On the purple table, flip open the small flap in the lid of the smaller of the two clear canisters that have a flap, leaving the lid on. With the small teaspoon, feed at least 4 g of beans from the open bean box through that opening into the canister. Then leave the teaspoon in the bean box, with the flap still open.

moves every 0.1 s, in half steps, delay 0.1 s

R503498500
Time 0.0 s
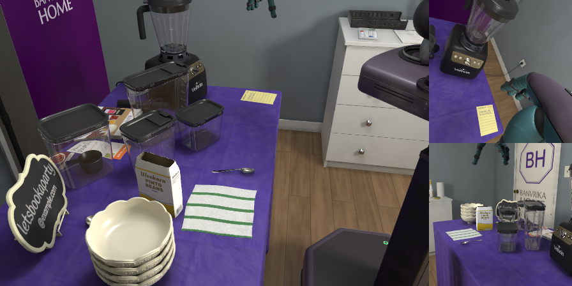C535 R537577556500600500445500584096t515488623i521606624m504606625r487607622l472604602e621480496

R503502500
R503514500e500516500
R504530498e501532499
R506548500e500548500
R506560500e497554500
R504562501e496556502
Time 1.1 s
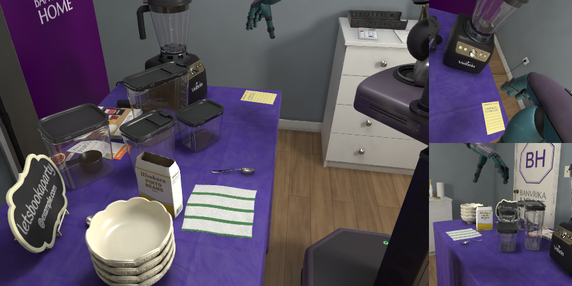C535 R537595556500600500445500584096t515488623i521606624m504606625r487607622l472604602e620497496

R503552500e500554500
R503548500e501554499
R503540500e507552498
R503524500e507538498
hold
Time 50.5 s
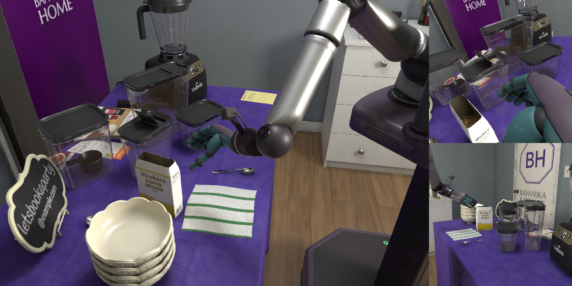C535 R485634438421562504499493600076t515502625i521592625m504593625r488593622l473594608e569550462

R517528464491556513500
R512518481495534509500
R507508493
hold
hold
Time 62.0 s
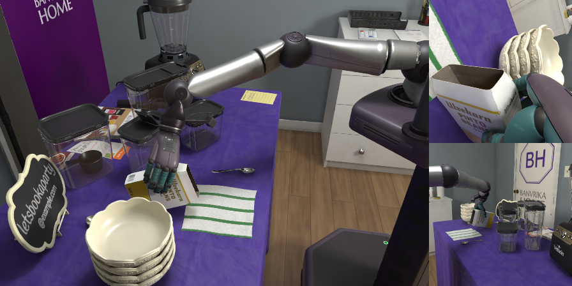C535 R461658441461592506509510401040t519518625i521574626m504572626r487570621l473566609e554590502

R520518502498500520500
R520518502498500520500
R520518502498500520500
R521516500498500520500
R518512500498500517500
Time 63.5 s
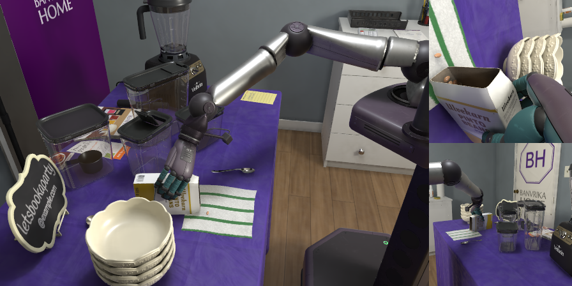C535 R466663441443582505506511401040t519518625i521574626m504572626r487570621l472566609e558587515

hold
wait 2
R503500500t500522495i500488498m500493498r500498500
Rt499500500i500499500m500499500r500499500l500501500
Rt500498500i500502500m500502500r500502500l500502500
Rt500497500i500504500m500504500r500504500l500504500
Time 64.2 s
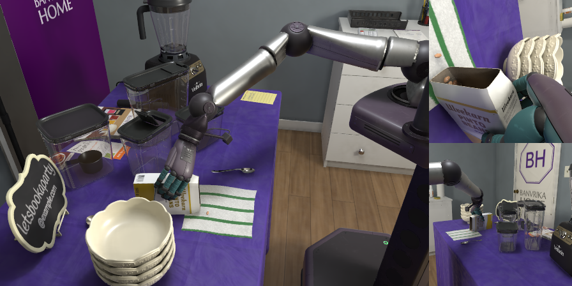C535 R466663441443582505507511401044t519515625i520575626m503573627r487570622l472567609e558587515

Rt500493499i500510499m500510499r500510500l499512501
Rt498484499i500519499m501516499r501520500l498526498
Rt497489500i501513500m501514499r501516500l500519499
Rt497495500i501504500l502508499
Rt498501500m500502500r500502500l502501500
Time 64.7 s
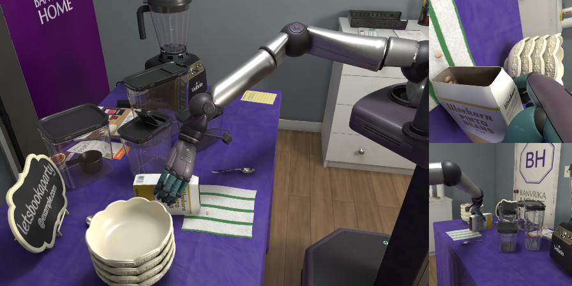C535 R466664442444583505506511401075t516501624i521593626m504590625r488590622l471592608e558588515

Rl501501500
hold
hold
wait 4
R501498499
R500498497
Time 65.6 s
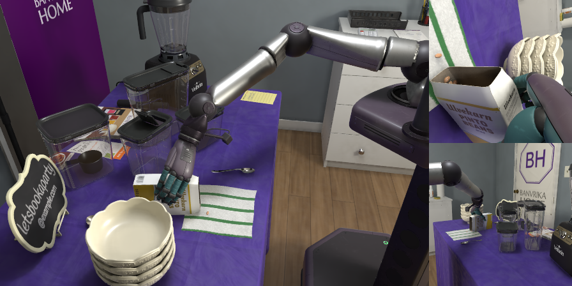C535 R466663441444583505506510401073t515503624i521591626m504591626r488591622l472592608e558588515

hold
hold
hold
R508490500
R517478499
R531458498500498500500
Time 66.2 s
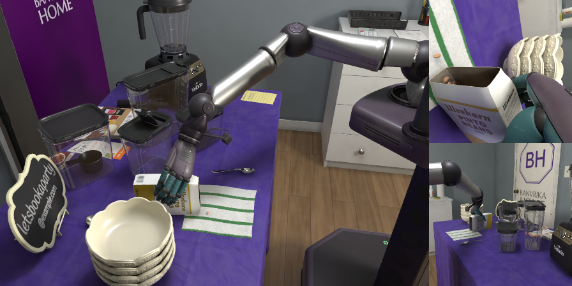C535 R466663441444583505506510401073t515503624i521591626m504591626r488591622l472592608e558588515

R545440498
R554424497
R555414496
R552404496
R547400496
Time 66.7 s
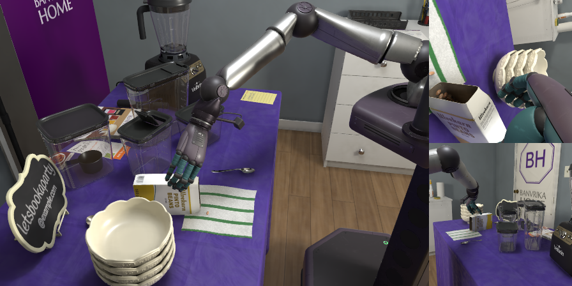C535 R475649440444582505507510401073t515503624i521591626m504591626r488591622l472592608e562575519

R535414497500500500500
R525436499
R514464499
hold
hold
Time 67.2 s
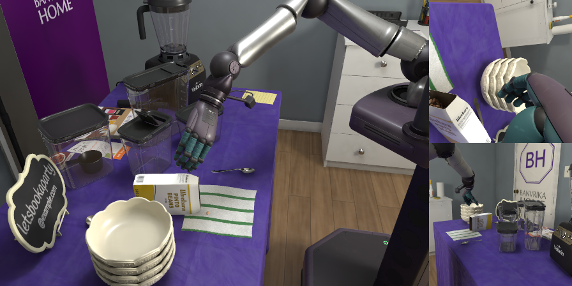C535 R481635440443582505507511401073t515503624i521591626m504591626r488591622l472592608e568562522

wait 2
Rt500499500i499502500m500494499r500499500
Rt500494500i497507500m500477491r500484497l501492502
Rt500489500i495512499m501458469r501459480l504467499
Rt500487499i495512498m502462455r502453455l507449479
Rr502471452l505458455
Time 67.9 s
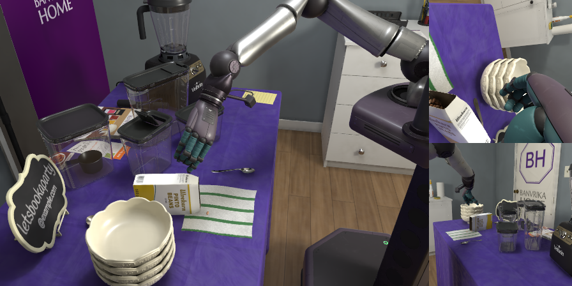C535 R481634440444582505507510401070t515496625i518599625m505564613r488570616l474579611e568561522

Rt500496499r501491471l502482458
Rm501499494l499499475
Rm500500496r500500498l500501493
R504500501t500505502i500495502r500500496l501501496
R509504514498504496500t500511502i500488502m500500498
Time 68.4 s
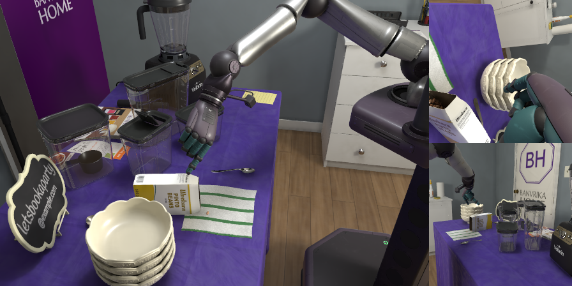C535 R481634440444582504507510401072t515488623i515606624m506543576r490540570l478538562e568561522

R517512532497512489500t500511501i500489501
R530524559490522478500t500511498i500488496
R540534584488530468500t500509494i500489490
R546542604485536463500t500510488i501487483
R550546609485540460500t501511484i501489486
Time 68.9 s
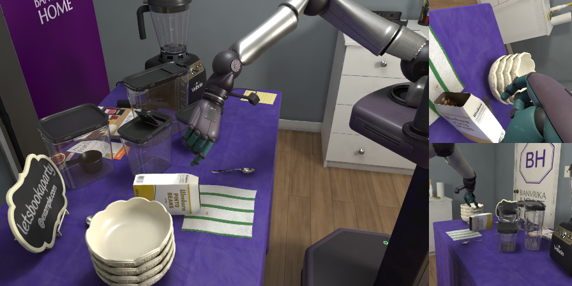C535 R485638448453588506498506400045t515505623i515586621m506543574r490540567l479539560e571561527

R553548612485540457500t501512488i501490493
R551550611485540457500t501513493i501490498
R551554605485540457500t501510498i501495500
R547562597485538460500t500503499i500495500
R545572576487536464500i500497500
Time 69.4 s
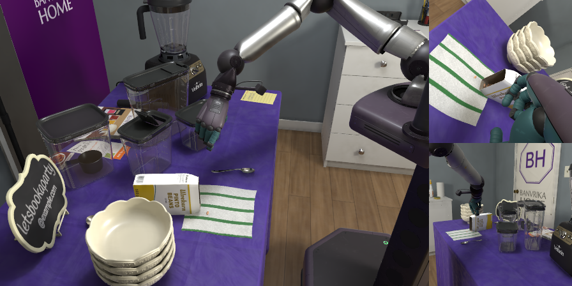C535 R497649472484599505470500405018t517523607i517569608m506543574r490540567l479539560e579563540

R540582555488532468500t500499500e507548531
R534588531490526472500t500503500
R526588516493522478500t501504500
R520572505495516485500t500503499i500496499r500500499l500500499
R514550499497510489500t500502500i500499500l500501500
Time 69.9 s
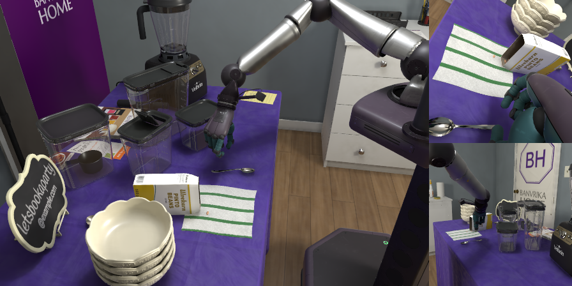C535 R505667483508600497449501414014t517526606i517567608m506543574r490540567l479539560e581573546

R508526500t500502499i500497499m500500499l500500499
R506512500500502497500t500500501i500502500m500501500l500500501
hold
R503498500m500500501
hold
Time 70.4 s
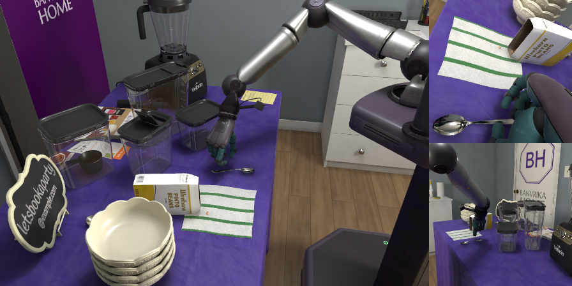C535 R507674483513599495445503417012t517528607i518566607m506544574r490540566l478539560e580576546

R503498500
R501504499
R500512500
R499526501
R499536501500502500500
R499544501
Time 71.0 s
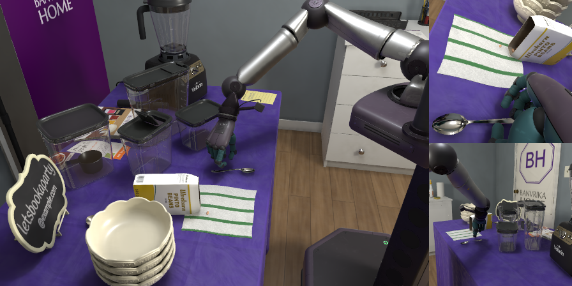C535 R507676483513599495445503417013t517527607i518567607m506543574r490540566l478539560e579578546

R499544504500504500500
R504532517497512497500
R511518529494522495500
R518506537493532493500
R520502537491536492500
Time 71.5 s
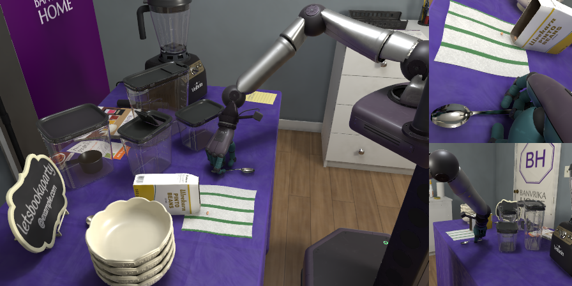C535 R507684486514599493440503420013t517527607i518567607m506543574r490540566l478539560e579583547

R522500536491538492500
R523498534490540491500
R524498533490542491500
R527498530488544492500
R531500525488544492500
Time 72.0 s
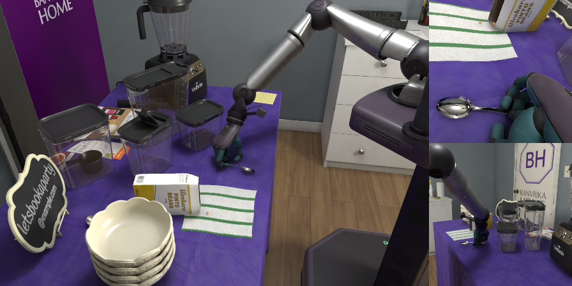C535 R511684493517597481420502440013t517527607i518567607m506543574r490540566l478539560e585580552

R534498522487544494500
R536498519485544492500
R538500518486544495500
R538500515486544495500
R540500509484544497500
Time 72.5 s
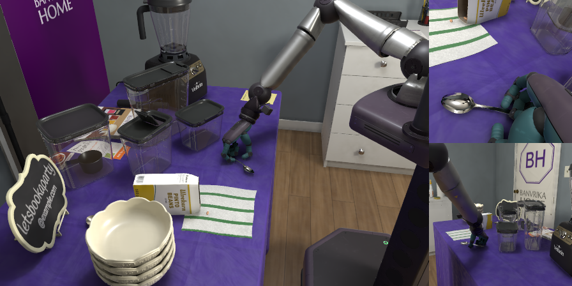C535 R518684497513593466405502469013t517527607i518567607m506543574r490540566l478539560e593576557

R541498505486544498500
R540498504486542498500
R525496509490532499500
R507496517493520499500
R492496517
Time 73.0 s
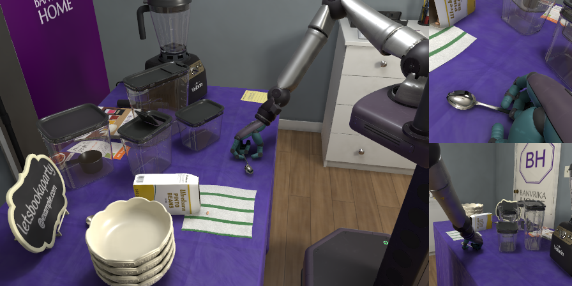C535 R525684498503589454400503499013t517527607i518567607m506543574r490540566l478539560e600574561

R491496513
R495496506
hold
R501498501
hold
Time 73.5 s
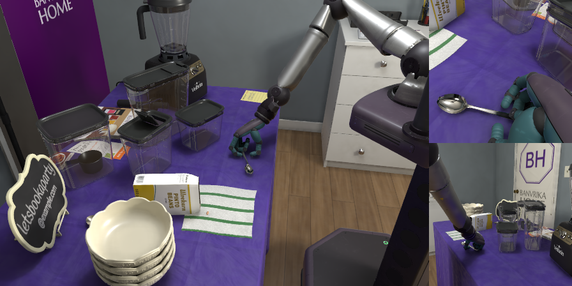C535 R523683501501588453400503503013t517527607i518567607m506543574r490540566l478539560e601574561

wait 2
R500498503500496500500t501501499
R499498507500490500500t500504498i500497499m500500499l501500499
R495498514499482501500t500502500i500498501m500501500l501500500
R493500520500476503500t500504499i500496499m500500499l500500499
R491504522501478501500t501508497i501493497m500500497r500500497l500500497
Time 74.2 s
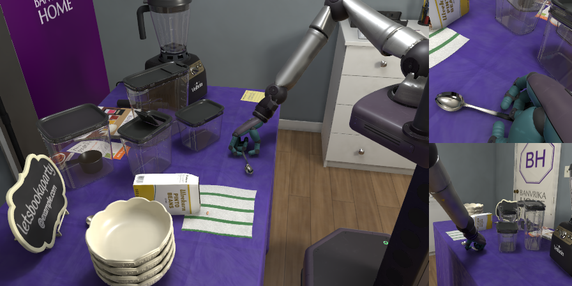C535 R523683503504588453400503496009t517530606i518565608m506544574r490540566l479539559e602576562

R495510517500482500500t500499500i500501500m500500501r500501500l500500501
R498510509500490500500i500503502r500500501l500500501
R502508504m500500502
R501504501t500498501r500500501
Ri499501501
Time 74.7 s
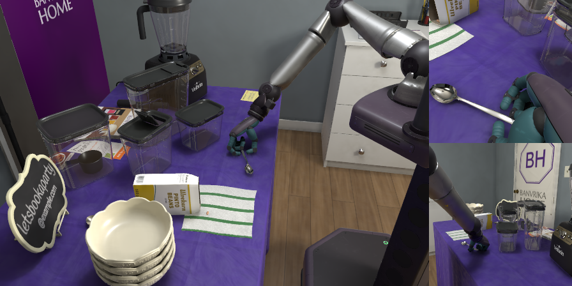C535 R522685505508588454401502486009t517530606i518564607m506544574r490540566l478539559e604581564

hold
hold
Rt500505500i500496501
hold
Ri500496501
Rt500502500i500496500
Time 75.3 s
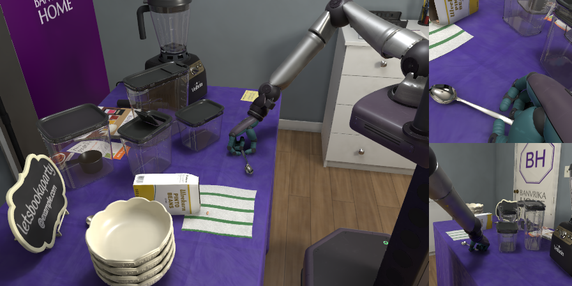C535 R521685505508588454401502486004t518534606i518561607m506543574r490540566l478539560e604582564

Ri500496500
Rt500497500i501496500
Ri501496501
Ri500496501
Ri500496501
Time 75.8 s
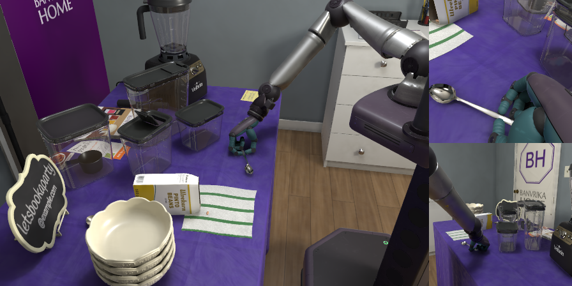C535 R521685506508588454401502486001t518533606i519555607m506543574r490540566l478539560e604582564

Rt500503499i500498499
Rt501511496i502492495m500500497r500500498l501500498
Rt502518491i503486490r500500497
R503502500500500500500t502519489i502484489m500500497r500500497l501501497
Rt502518490i501487492m500500497r500500497
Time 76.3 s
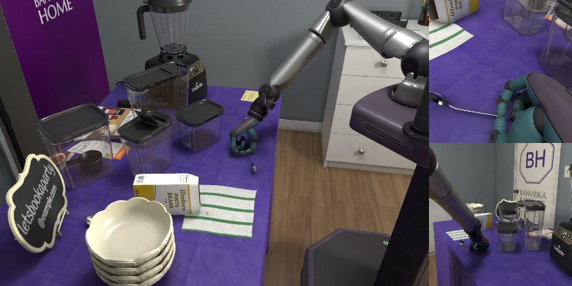C535 R522685506508588454401502486000t518537605i521550605m506543571r490540564l479539558e604582564

R503502500i502485491m500500497r500500497l501500498
Ri503485490m500500497r500500497l500500498
Ri503485489m500500497r500500497l500500498
Rt503519489i504483487m500500497r500501497l500500498
hold
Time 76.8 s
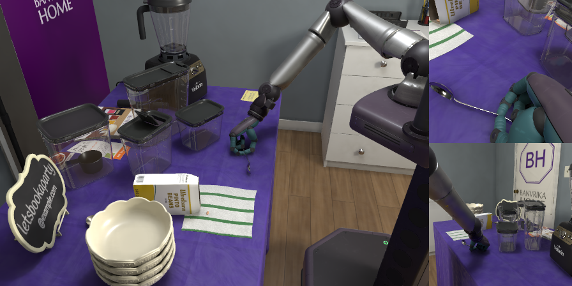C535 R522685506509588454401502486000t518538605i520550607m506544567r490540560l479540554e604582564

Rm500500497r500501498l500501498
R503500500
R503498500
R503494500m500501499r500501499l500501499
R503488500
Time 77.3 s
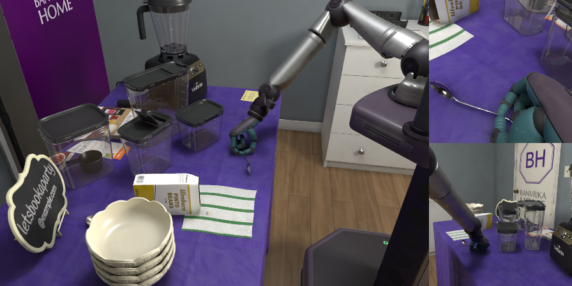C535 R522685506509588454401502486000t518538606i519550608m507544563r490541557l478541552e604582564

R501474499t502514492i504485489m500501499r500501499l500501499
R501460499t501510495i502489492m500501499r499501498l500501499
R501448499t501507496i502491494
R503444500r500501499
R503448500t501508496r500501500
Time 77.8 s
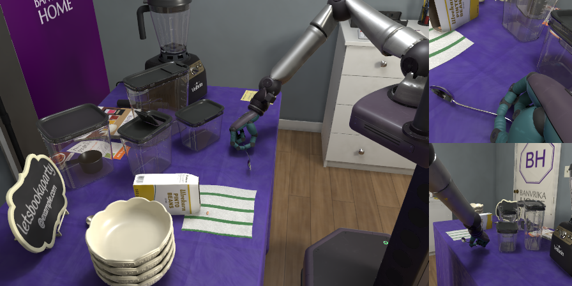C535 R522678505508588454401502486000t518538606i520550608m507545562r490543555l478543550e605577564

R503460500l501499500
R503474500
R503486500
hold
hold
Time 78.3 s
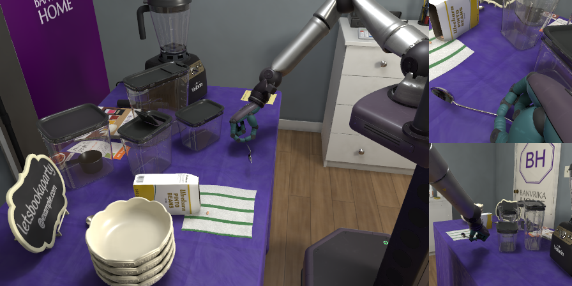C535 R522672506508588454401502486000t518538606i519550608m507545562r490543555l478542550e606570563

R501498499
hold
R501496496499502499500
R502494491495508493500
R503490481491518483500
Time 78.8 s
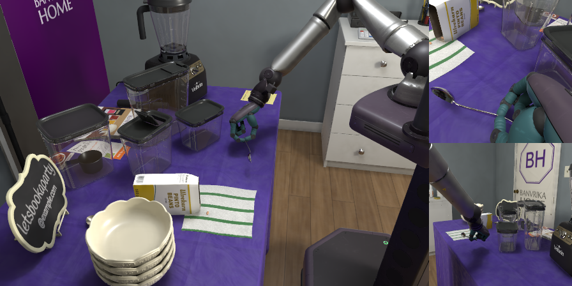C535 R522671505509588453401503487000t518538606i519550608m507545562r490543555l478542550e606570563

R504484471486530474500
R505478464483538465500
R505476459481544461500
R505476459480546460500
R506476457480546460500
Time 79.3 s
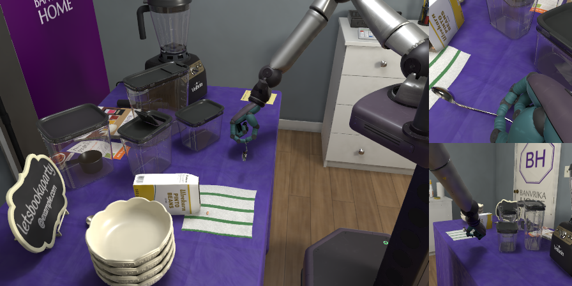C535 R522668498514580441403524509000t518538606i519550608m507545562r490543555l478542550e600560555

R506476457480546460500
R506476457480544460500
R508476456480546460500
R508476456478546461500
R508476456478546461500
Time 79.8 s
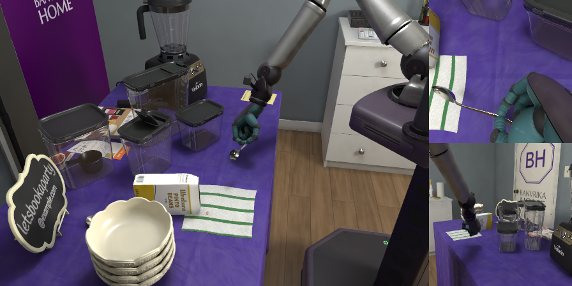C535 R523663488512565425423554533000t518538606i519550608m507545562r490543555l478542550e592547541

R508476456478544461500
R509476457480544460500
R510476456480544460500
R510476456480546460500
R510476453480546460500
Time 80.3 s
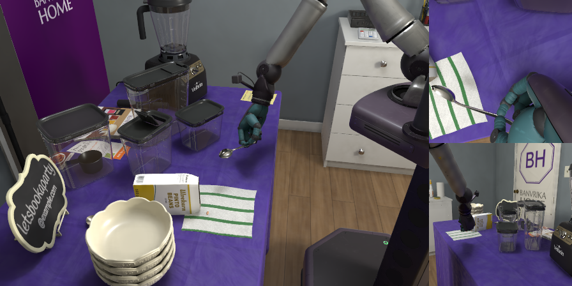C535 R524657479501549413456578544000t518538606i519550608m507545562r490543555l478542550e588539527

R510476453480544460500
R510476453478544461500
R510476456478544461500
R512476454478546461500
R509476451478546459500
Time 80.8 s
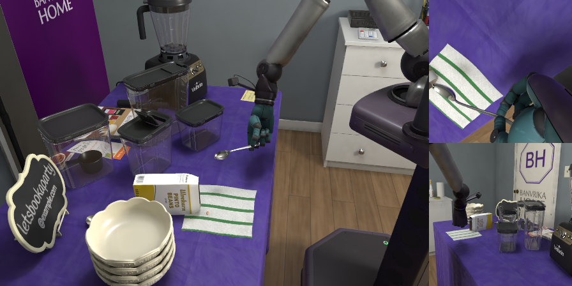C535 R525652469484537409495592538000t518538606i519550608m507545562r490543555l478542550e586534517

R507478447478544459500
R500482441481542459500
R492490434482540457500
R481498426487532461500t501509495i502490493m500500501
R469512427491522468500t502511494i503489492
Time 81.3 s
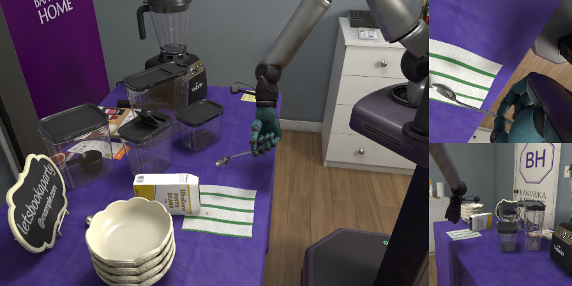C535 R524648456465532412534592520000t518538606i519550608m507545562r490543555l478542550e584532508

R461520427496512475500t502513493i503487490
R457526431497504479500t502515491i503485488
R462524441499502483500t503517490i504484487
R471520455499500489500t503519488i504482485
R483512471501500493500
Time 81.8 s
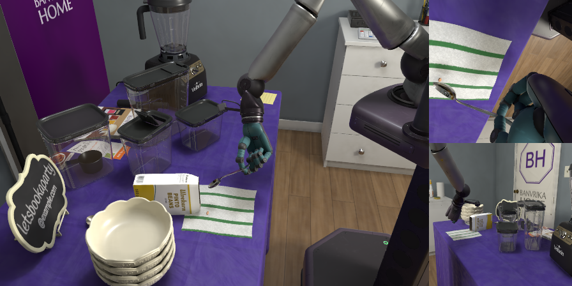C535 R515653442465536414552585514000t518538606i519550608m507545563r490543555l478542550e575539497

Rt502517490i504484487
Rt502512493i503487490m500500499
Rt501508496i502491494l500501500
hold
hold
